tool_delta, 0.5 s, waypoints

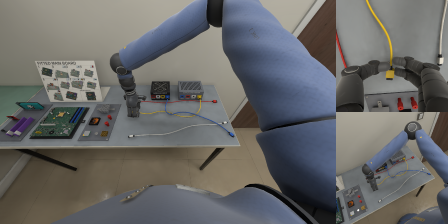R -214 602 486, -1 100 -2, -12 -3 -99, 5, tips 0 -15 158, 15 9 159, -15 15 161. Base. Camera 1449, 0 77 63, 100 0 0

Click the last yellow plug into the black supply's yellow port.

R566462489501500563495t500509495i500496498m500489495 B500500500
